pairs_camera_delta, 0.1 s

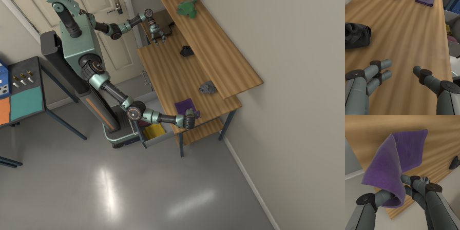R 131 -9 1370, 15 -21 97, -32 -94 -15, 0, tips 0 -12 146, 12 4 146, -12 7 147. L -105 -622 1693, 38 87 31, -83 47 -31, 39, tips 0 28 145, 12 -28 146, -12 -27 147. Base. Camera 2148, -6 -44 -90

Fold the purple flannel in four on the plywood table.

R: position x=-5 y=-13 z=+5 rotation rx=-7.0 ry=+2.5 rz=-0.7 grip=-1 thumb thumb_x=+0 thumb_y=+24 thumb_z=-13 index index_x=+0 index_y=-17 index_z=-9 middle middle_x=+0 middle_y=-20 middle_z=-10 | L: position x=+0 y=+0 z=+0 thumb thumb_x=+0 thumb_y=+0 thumb_z=+0 index index_x=+0 index_y=-1 index_z=+0 middle middle_x=+0 middle_y=+0 middle_z=+0
